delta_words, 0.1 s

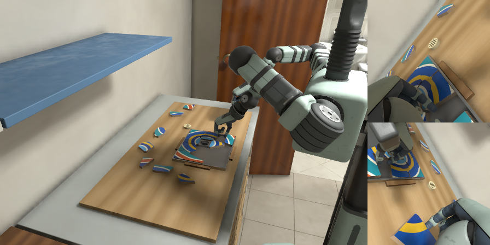R 259 531 1193, 0 100 0, -100 0 -7, 22, tips 12 15 105, 12 62 105, 6 38 52, -8 36 47. L 164 592 1035, 0 100 0, 97 0 -24, 5, tips 12 -26 104, 13 -52 105, 5 -37 62, -8 -34 56. Base. Camera 639, 0 46 89, 100 0 0

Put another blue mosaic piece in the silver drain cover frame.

R right 1 close 15t501515498i502485497m500500500r500500500 L left 1 up 16 away 1 open 4t500503501i500500500m500500500r499500500 B500500500
